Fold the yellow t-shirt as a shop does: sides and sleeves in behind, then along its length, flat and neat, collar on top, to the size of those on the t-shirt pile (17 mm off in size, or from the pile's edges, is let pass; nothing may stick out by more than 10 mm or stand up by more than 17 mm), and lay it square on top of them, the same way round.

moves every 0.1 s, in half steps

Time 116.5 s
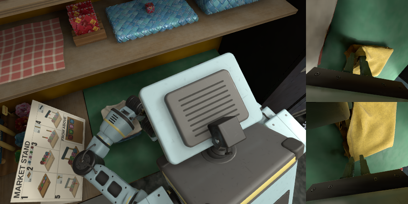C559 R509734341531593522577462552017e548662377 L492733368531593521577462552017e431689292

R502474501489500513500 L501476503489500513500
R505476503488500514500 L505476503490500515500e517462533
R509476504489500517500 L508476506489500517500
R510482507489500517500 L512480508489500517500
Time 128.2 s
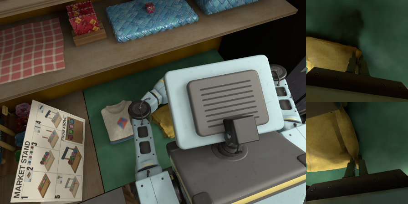C559 R544744365487599491582515555010e627676383 L526743392486599491582516555009e479681342

hold
hold
R500504500 L500502500500500498500
R500494500500500498500 L498494500501500496500
R498484500503500495497 L498484500504500493500
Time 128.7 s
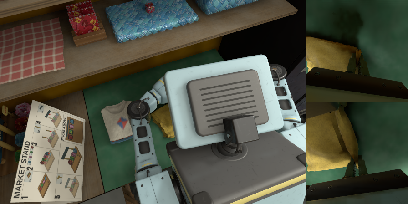C559 R544743365488599492582514555009e627675384 L526742392488599492582514555008e478681342

R496474497506500491500 L496474499506500491506
R496466497506500489500 L496466497508500491500
R496462497506500489500 L496462497508500489506
R496462497508500489500 L496462499506500489500
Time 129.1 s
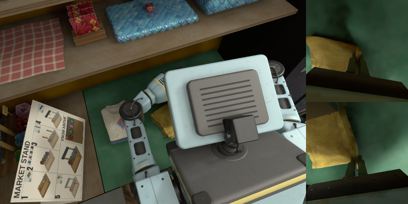C559 R544735364496600497583505556008e622670384 L525735391496600498583505556008e471678340

R496462497508500489500e471464500 L496462499506500489500
R496466497506500489500e474462499 L496466497506500489500
R496468497506500491500e474470497 L496468497506500491500
R496476499504500493500 L498476500506500493500
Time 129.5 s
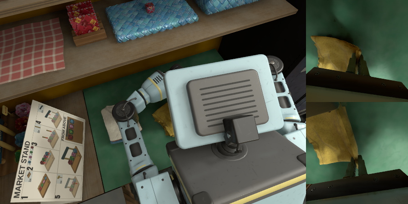C559 R543728363503600502583496556008e616663384 L524727391503600502583496556008e465675338

R498490500501500494500 L498490500
R500494502 L500494500500500498500
R500498500
hold
hold
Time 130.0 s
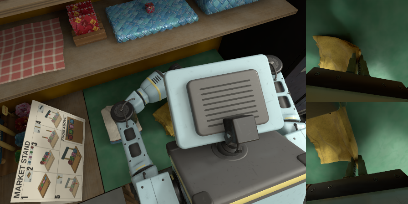C559 R543727364505600503583495556008e614662384 L524726391504600503583495556008e464675338

R500498500 L500498500
R500494500502500498500 L500496500500500498500
R502490500 L500490502503500496500
R502484500503500496500 L500484502503500495500
